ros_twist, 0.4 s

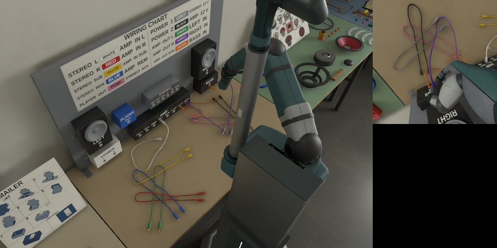R 379 587 201, 69 53 -50, -58 -1 -81, 1, tips 19 35 106, 18 57 108, 7 45 63. Base. Camera -635 -164 1326, 44 46 -77, 72 -70 0

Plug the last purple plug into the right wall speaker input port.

twist: {linear: {x: -0.003, y: 0.139, z: -0.067}, angular: {x: -0.02, y: -0.02, z: 0.14}}
gripper: {position: 0.000}
thumb: {thumb_x: 0.000, thumb_y: 0.000, thumb_z: 0.000}
index: {index_x: 0.000, index_y: 0.000, index_z: 0.000}
middle: {middle_x: 0.000, middle_y: 0.000, middle_z: 0.000}
cmd_vel: {linear: {x: 0.000, y: 0.000}, angular: {z: 0.000}}
